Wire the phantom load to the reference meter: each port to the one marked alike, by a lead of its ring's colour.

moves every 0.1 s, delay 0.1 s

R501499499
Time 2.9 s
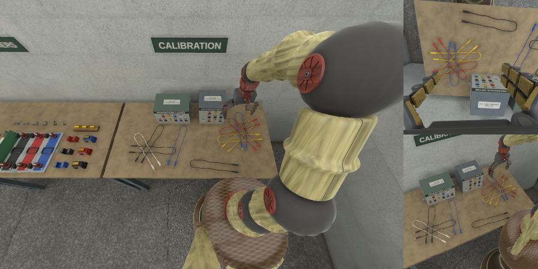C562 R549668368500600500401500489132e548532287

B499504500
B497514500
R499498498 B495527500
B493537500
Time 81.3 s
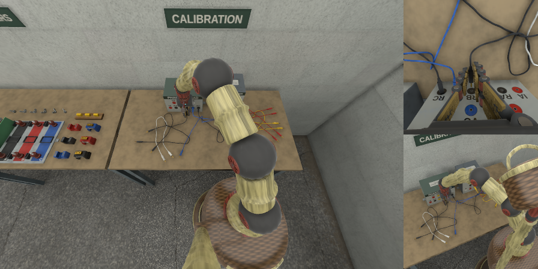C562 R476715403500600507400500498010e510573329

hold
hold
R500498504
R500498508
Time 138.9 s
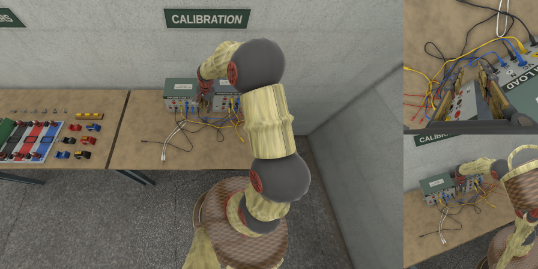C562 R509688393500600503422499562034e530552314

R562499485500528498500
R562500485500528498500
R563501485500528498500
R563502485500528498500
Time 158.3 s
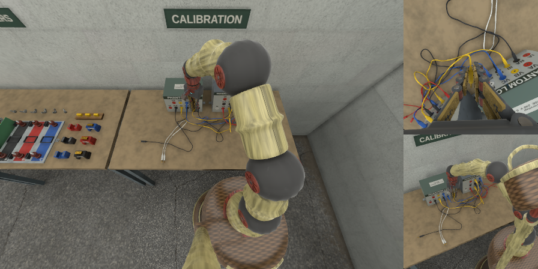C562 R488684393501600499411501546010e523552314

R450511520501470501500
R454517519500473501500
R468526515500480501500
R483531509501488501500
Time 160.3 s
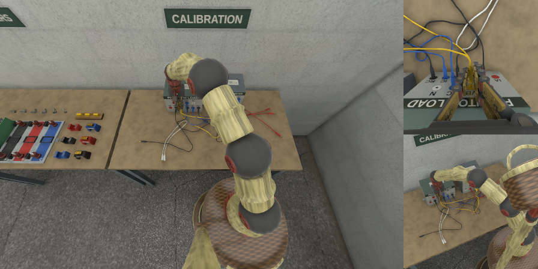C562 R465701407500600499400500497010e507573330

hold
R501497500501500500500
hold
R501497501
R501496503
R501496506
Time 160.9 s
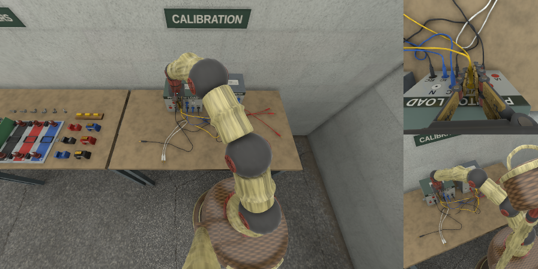C562 R465701408500600500400500497010e507574330

R501496509502500500500
R501495510503500501500
R501494511
R501494512503500501500
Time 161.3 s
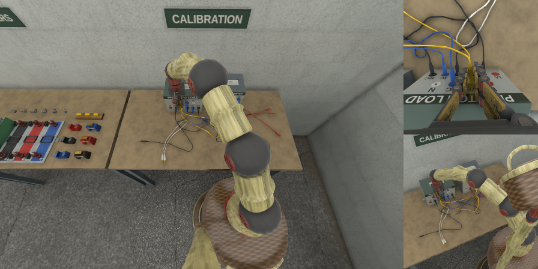C562 R465701410500600500400500497010e507575332

hold
R500494509
hold
R500494509504500500500
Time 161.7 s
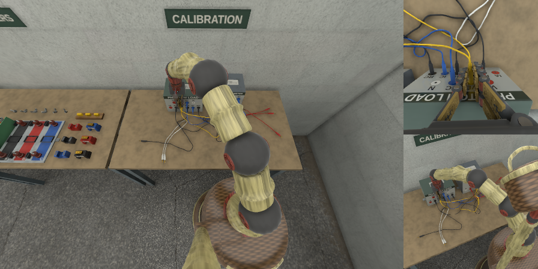C562 R465701412499600500400499497010e507576334

hold
hold
R501495503501500501500
R501497499500500500511
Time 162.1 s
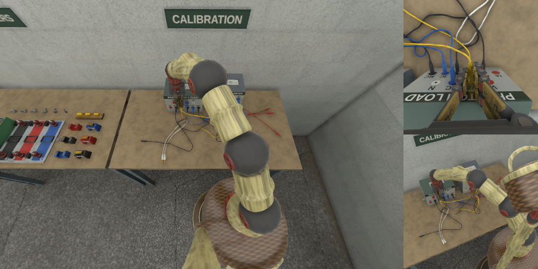C562 R465701412500600500400500497010e507576334

R501497498
hold
hold
hold
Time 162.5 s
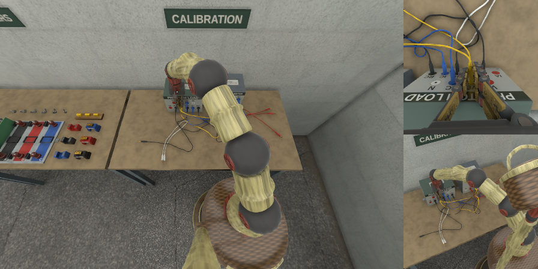C562 R465701410500600499400500497010e507576332

hold
hold
hold
R501497498
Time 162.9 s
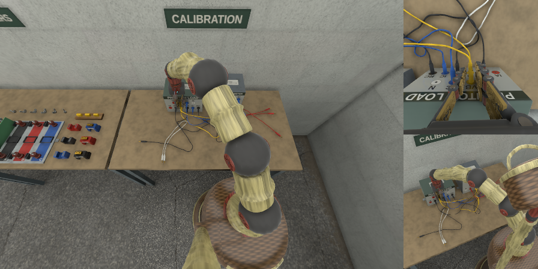C562 R465700410500600500400500497021e507575331

R501490494
R499481489500499500500
R486477477500490500500
R473479465500481500513
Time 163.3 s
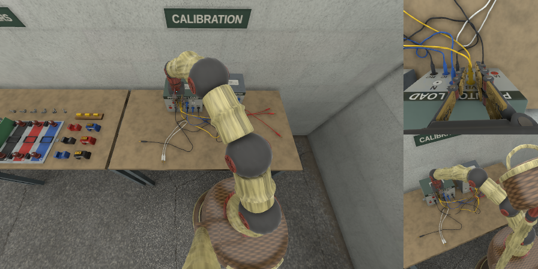C562 R465697408500600500400500496021e507572329

R463488459500474500500
R459496460500470500500
R459503462499468500500
R460506464499467500500
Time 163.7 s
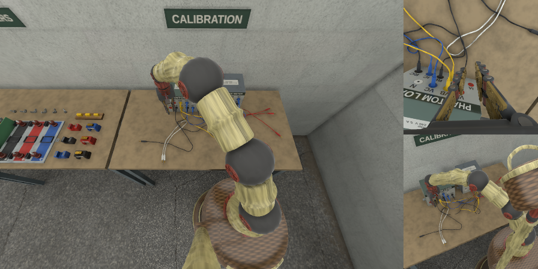C562 R448692391500600501410500456024e499566319

R461508465500466500500
R461508465500466501500
R461509465500466501500
R460511465500467500500
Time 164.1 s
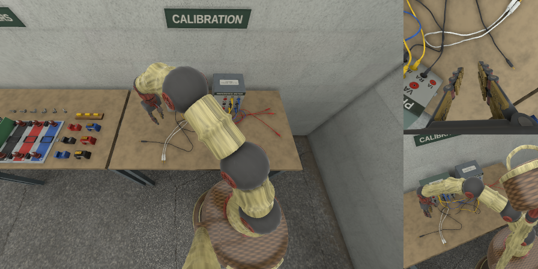C562 R433696378501600500438501422034e492567313

R459515465500468500500
R460517466499470501500
R465518470499475501500
R472518476500481501500
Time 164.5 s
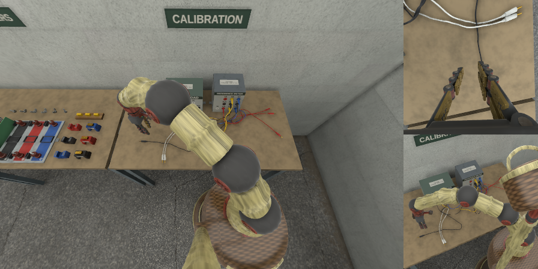C562 R416703363501600500481500402034e482573308

R482516484500489501500
R492511491500496501500
R499505497
hold
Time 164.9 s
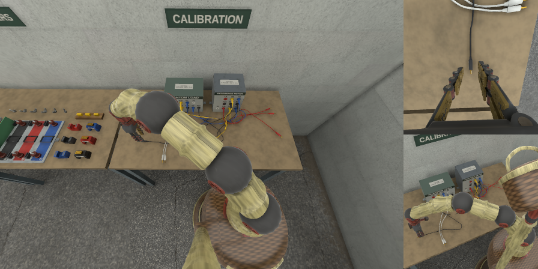C562 R407710356501600500499500400034e476578306

R501497499
hold
hold
hold
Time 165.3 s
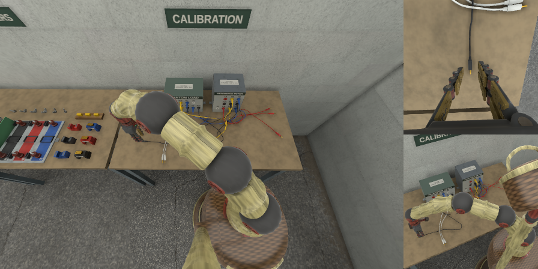C562 R407711356500600500499500400034e476579306

hold
R502497500
hold
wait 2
R505511500500501500487
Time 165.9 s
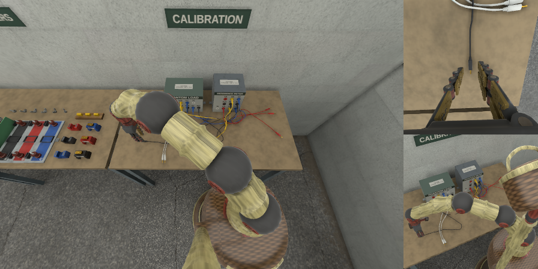C562 R407710356500600500499500400034e476578306

R509524500500502500500
R509531500
R504526500
R502519499
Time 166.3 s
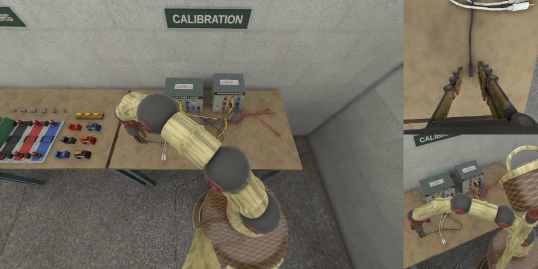C562 R409719357500600500497500400031e475583308

R501511499
hold
R502500499
R502500499500501500479
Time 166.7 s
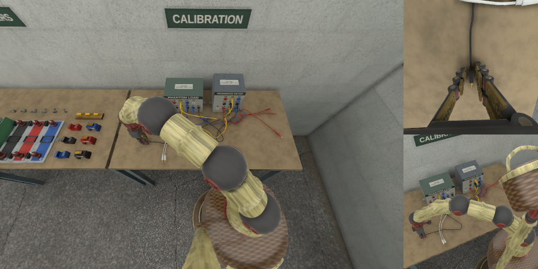C562 R409725357500600500497500400021e473587309

hold
hold
hold
hold
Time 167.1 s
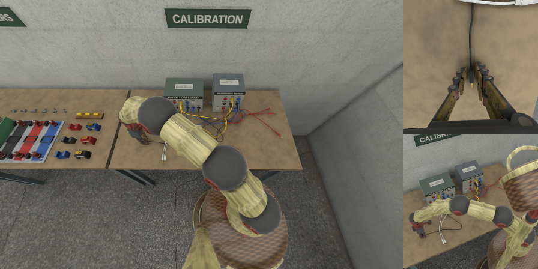C562 R409725357500600500496500400019e473587310

hold
R501499499
hold
hold
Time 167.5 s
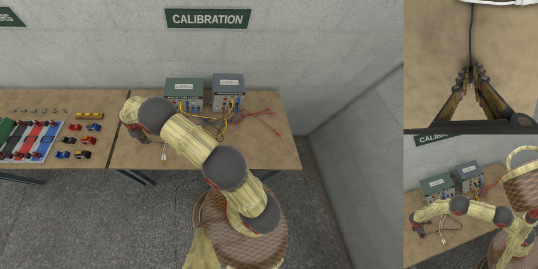C562 R409726357500600500496500400010e473587309

hold
R502489499
R504478500500501500500
R513462504500505501500
R526454507500509500500
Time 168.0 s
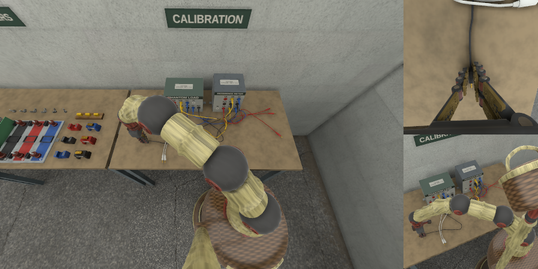C562 R410722357500600500496500400010e475584308

R539454511500513500500
R547462514500515499500
R551469516499516499500
R552473517499516499500
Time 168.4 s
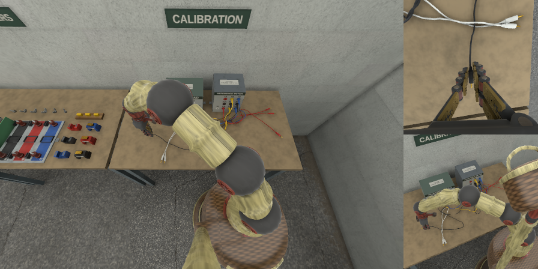C562 R424705362499600501479500402010e486569308

R554476517500517499500
R555478517500519499500
R556480517500519499500
R557482517500519499500
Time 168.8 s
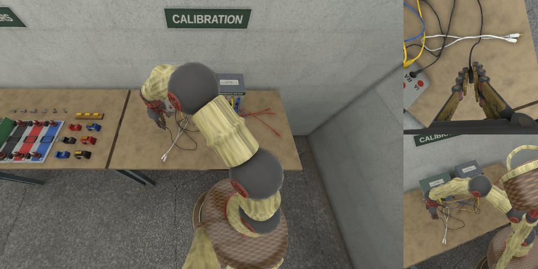C562 R446695369499600500455500411010e501559308

R557484518500520499500
R557485518500521499500
R558487518500521499500
R558488518500520499500
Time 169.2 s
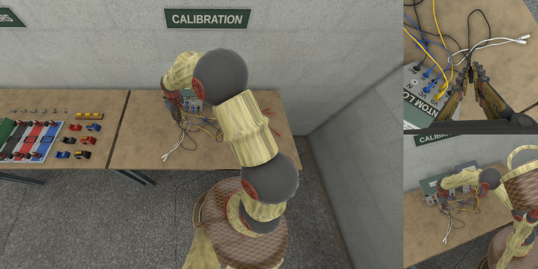C562 R472688378499600500428500431010e517551308

R558489518500520499500
R558490519500520499500
R558492518500519499500
R558493518500518499500
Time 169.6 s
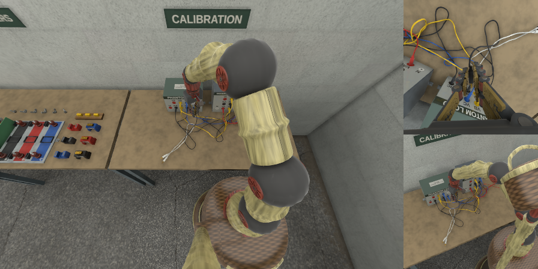C562 R496684386499600500411499455010e528549310

R559495519500518499500
R559497519500517499500
R559500519500516499500
R557504519501515499500
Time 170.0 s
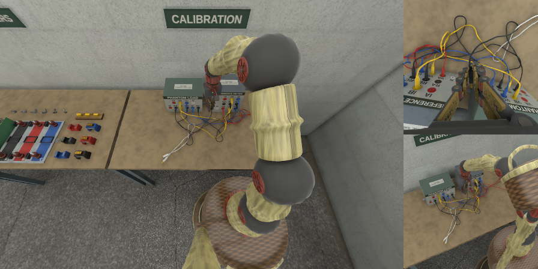C562 R517683394499600499403499476010e535549313

R549516517501513499500
R539529514500511499500
R522538510500507499500
R508539506
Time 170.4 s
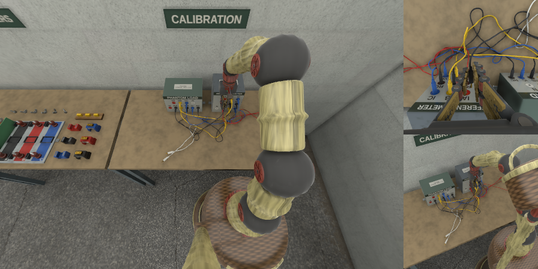C562 R538692402500600499400500497010e544557323

R500530502
R499518500
R499507498
hold
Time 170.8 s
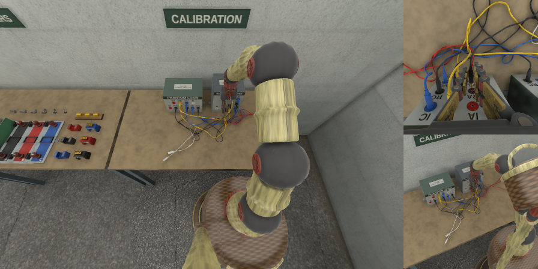C562 R539703403500600499400500498010e544561327

hold
R501499500
R501499501
R501499504
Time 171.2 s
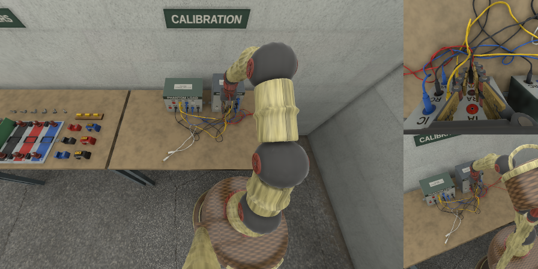C562 R539703403500600500400500498010e544562327

R501499508500499501500
R501498509
R501498508
R500498507501500500500
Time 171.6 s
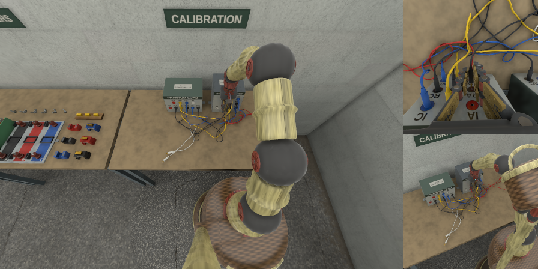C562 R539704406499600499400499497010e544564329

R500497506502500500500
hold
hold
hold
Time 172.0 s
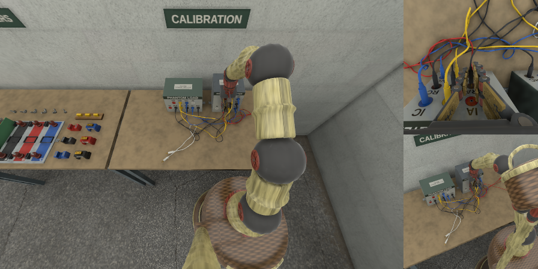C562 R539704408499600500400499497010e544564330

hold
R501497503
R501497506
R501496509502500500500
R501495510503500500500
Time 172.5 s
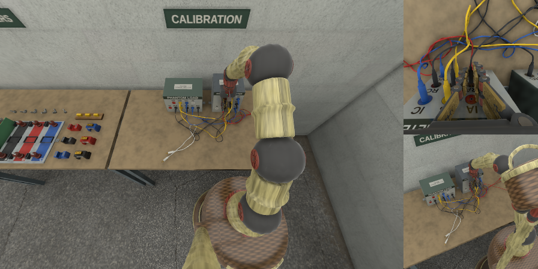C562 R539704410499600500400499497010e544565331

R501495511
R501495511503500500500
R501495510
R501495510504500500500
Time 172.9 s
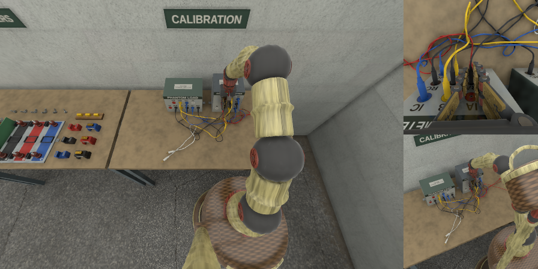C562 R539704412500600500400500497010e544566334

hold
hold
R502497505501500500500
R502498500500500500511
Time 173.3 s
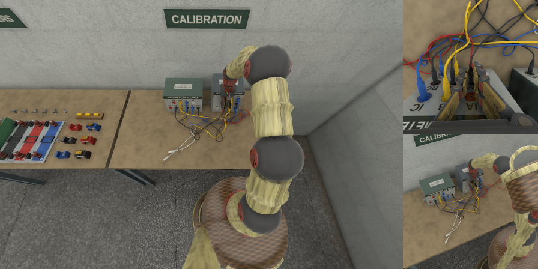C562 R539704412500600500400500497010e544566334

R501498499500500500500
hold
hold
hold
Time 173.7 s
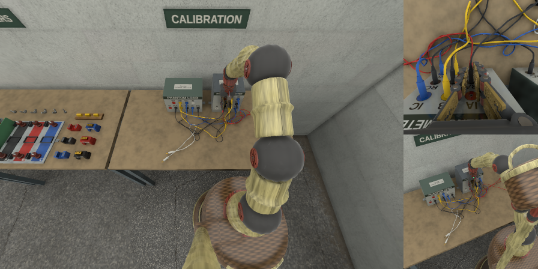C562 R539704411500600499400500497017e544566332

R501498497
R501496497
R501489497
R501477497
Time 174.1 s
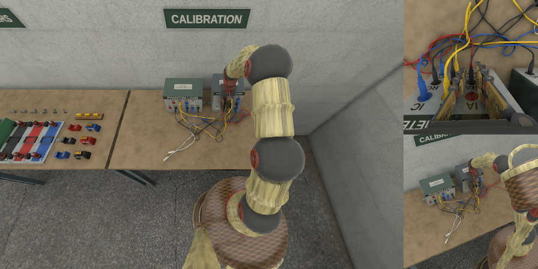C562 R539703410500600500400500497021e544565331

R501459497
R503447494500501500513
R513449487500508500500
R525462479499515500500
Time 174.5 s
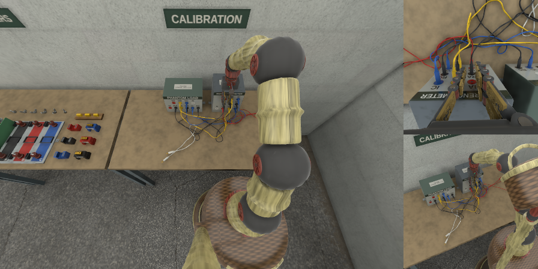C562 R540686409500600501400500499022e544557324

R539481476499523500500
R548496478500530500500
R550506479499534500500
R548508480499536500500
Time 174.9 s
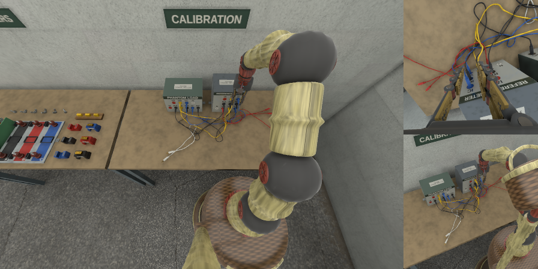C562 R559680399499600500409499541034e553549314

R546509481500537500500
R545510482500537500500
R543511482499537499500
R542513483499537499500
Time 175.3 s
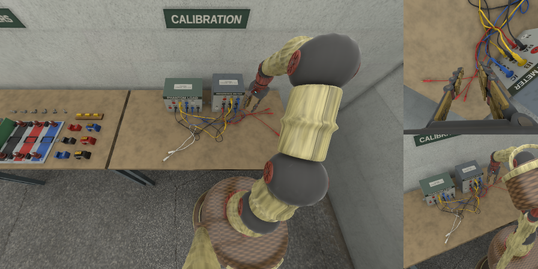C562 R576684393499600500439499579035e559549312

R542513485500537499500
R542513485500538499500
R542514484500538499500
R542515484500537499500
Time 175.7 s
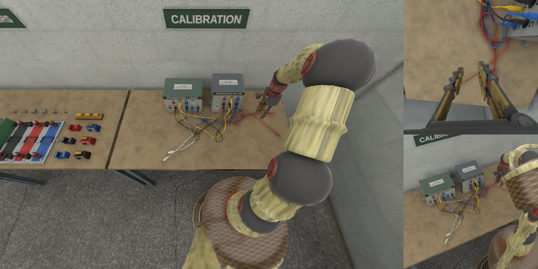C562 R594691386499600500490500600035e568551312

R542517484500536499500
R543518484500536499500
R544520484500535499500
R543522485500533499500
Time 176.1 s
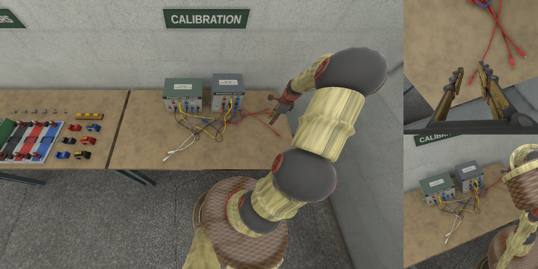C562 R615700379499600500549501587034e580557314

R539523486500528499500
R532522488500521499500
R520518492500512499500
R509512496500505499500
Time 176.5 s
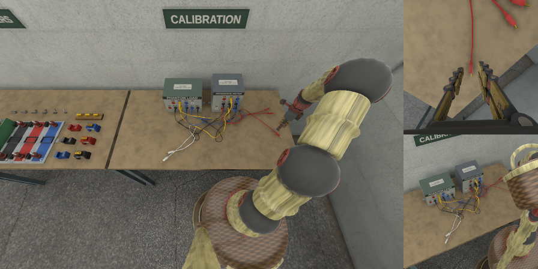C562 R628709375499600500573501568035e588562315

R502505498
R500500499501500499500
R499498499
hold
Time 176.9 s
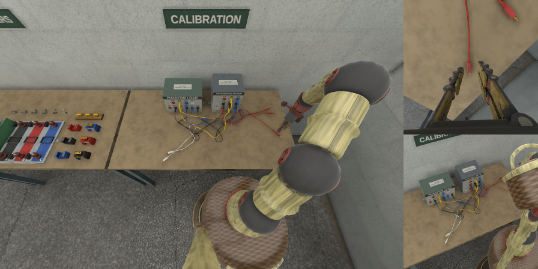C562 R629712375500600500575500566035e590565316

R499498499500500500500
hold
R498505499500500500487
R495517499
R494526499
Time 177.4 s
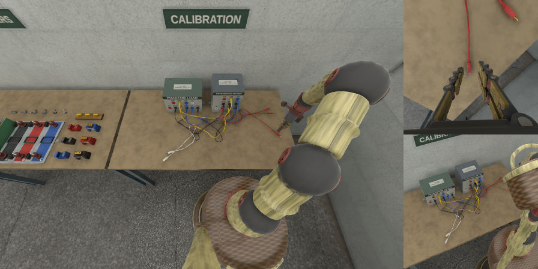C562 R629714375500600500575500566035e591567317

R496527499
R498522499
R499515498
R499507499
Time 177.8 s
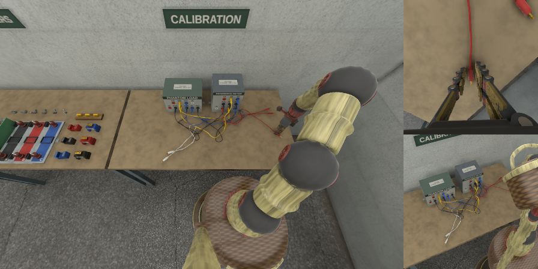C562 R628725374499600500575501566022e593573321

hold
R499501499500499500479
hold
R499501498500500500500
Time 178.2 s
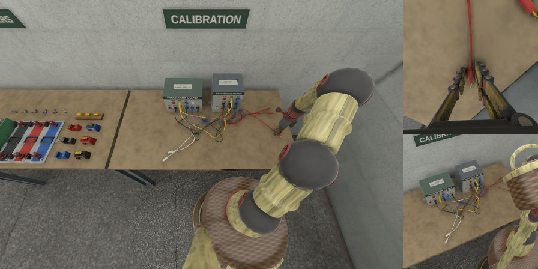C562 R628726375500600500575500567021e593573322

hold
hold
hold
hold
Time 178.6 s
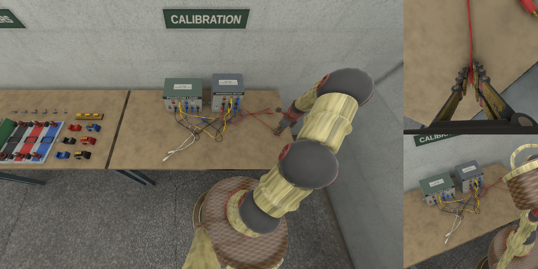C562 R628726375500600500575500566011e593573321

hold
hold
hold
R498490498
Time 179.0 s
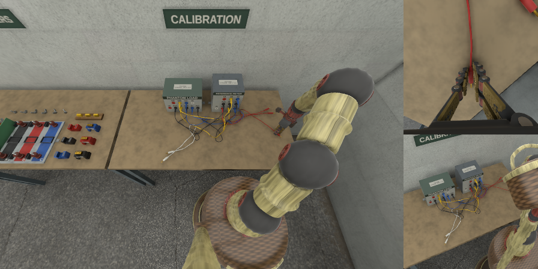C562 R628726375500600500575500566010e593573321

R495478499500498500500
R483463501500493500500
R468456500500487500500
R456458501500483500500
